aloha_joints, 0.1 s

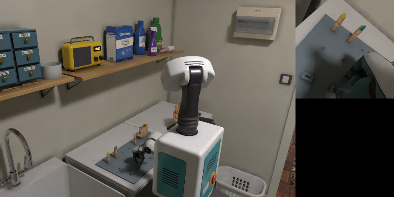R joints -5 28 113 18 -70 17, 424 -351 898, 0 0 -100, 99 -10 0, 5, tips 15 32 125, 16 61 126, 6 43 75, -10 40 66, -22 39 59. Torso joints 430. Base. Camera -276 630 1761, 52 -78 -35, -83 -56 3
[-0.089, 0.481, 1.978, 0.309, -1.221, 0.302, 0.05, 0.015, 0.032, 0.125, 0.016, 0.061, 0.126, 0.006, 0.043, 0.075, -0.010, 0.040, 0.066, -0.022, 0.039, 0.059, 0.430, 0.000, 0.000, 0.000]

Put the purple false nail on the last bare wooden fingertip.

[-0.092, 0.469, 1.963, 0.299, -1.204, 0.293, 0.00, 0.015, 0.038, 0.125, 0.016, 0.055, 0.126, 0.006, 0.043, 0.075, -0.010, 0.040, 0.065, -0.021, 0.039, 0.059, 0.430, 0.000, 0.000, 0.000]
